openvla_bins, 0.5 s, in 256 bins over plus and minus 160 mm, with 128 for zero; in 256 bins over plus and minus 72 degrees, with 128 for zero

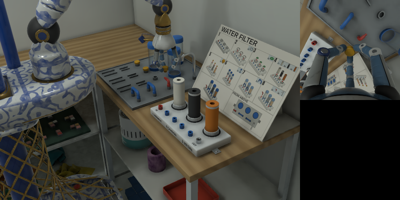R 60 -133 1462, 6 85 53, 73 -40 56, 22, tips 0 -18 146, 16 9 146, -18 10 146. Base. Camera 782, -6 -85 -52

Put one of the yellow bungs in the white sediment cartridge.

152 133 40 128 128 128 13 128 128 128 128 128 128 128 128 128 128 128 128
